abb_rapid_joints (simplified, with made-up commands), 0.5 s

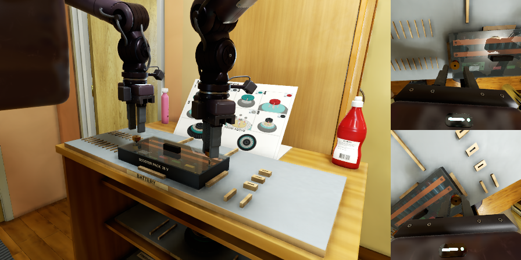R joints 111 33 -122 114 -64 8 -162, 425 -130 89, 0 1 -100, -49 -87 -1, 23. L joints 109 33 -116 114 -69 8 161, 421 119 101, -1 0 -100, -13 -99 0, 35. Torso joints 804. Base. Camera -24 -410 280, 78 57 -26, 59 -80 3
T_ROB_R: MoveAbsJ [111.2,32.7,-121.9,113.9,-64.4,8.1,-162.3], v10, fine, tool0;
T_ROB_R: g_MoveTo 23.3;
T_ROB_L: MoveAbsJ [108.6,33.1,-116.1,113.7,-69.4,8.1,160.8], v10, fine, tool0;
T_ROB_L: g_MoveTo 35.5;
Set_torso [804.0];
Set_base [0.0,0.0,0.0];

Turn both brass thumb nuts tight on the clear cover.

T_ROB_R: MoveAbsJ [110.9,32.7,-122.1,113.8,-64.1,7.7,-162.3], v10, fine, tool0;
T_ROB_R: g_MoveTo 0.1;
T_ROB_L: MoveAbsJ [108.4,33.1,-116.2,113.6,-69.3,7.9,160.6], v10, fine, tool0;
Set_base [-0.1,0.1,0.0];
